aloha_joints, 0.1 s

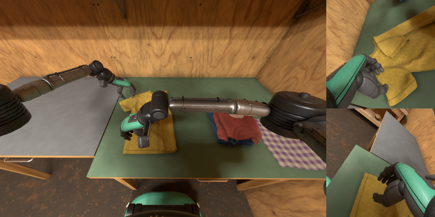R joints 81 25 -89 114 68 -54 11, 350 115 883, -1 0 -100, 18 98 0, 35, tips 15 21 124, 21 72 125, 4 72 125, -13 72 122, -28 74 109. L joints 88 37 -94 53 123 -56 -61, 641 213 855, 0 0 -100, -44 90 0, 34, tips 15 -22 124, 21 -71 125, 4 -71 126, -13 -72 121, -28 -74 109. Torso joints 242. Base. Head 0 40. Camera 139 0 1293, 68 0 -74, 0 -100 0
[1.539, 0.650, -1.641, 0.926, 2.142, -0.980, -1.071, 0.36, 0.015, -0.022, 0.124, 0.021, -0.071, 0.125, 0.004, -0.071, 0.126, -0.013, -0.072, 0.121, -0.028, -0.074, 0.109, 1.417, 0.435, -1.555, 1.987, 1.192, -0.944, 0.197, 0.37, 0.015, 0.021, 0.124, 0.021, 0.072, 0.125, 0.004, 0.072, 0.125, -0.013, 0.072, 0.122, -0.028, 0.074, 0.109, 0.242, 0.000, 0.000, 0.000, 0.001, 0.701]

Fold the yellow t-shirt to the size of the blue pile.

[1.533, 0.673, -1.632, 0.913, 2.150, -0.995, -1.097, 0.36, 0.015, -0.022, 0.125, 0.021, -0.071, 0.125, 0.004, -0.071, 0.126, -0.013, -0.072, 0.121, -0.028, -0.074, 0.109, 1.402, 0.343, -1.600, 1.924, 1.133, -0.915, 0.229, 0.37, 0.015, 0.021, 0.124, 0.021, 0.072, 0.125, 0.004, 0.072, 0.125, -0.013, 0.072, 0.122, -0.028, 0.075, 0.109, 0.242, 0.000, 0.000, 0.000, 0.001, 0.702]
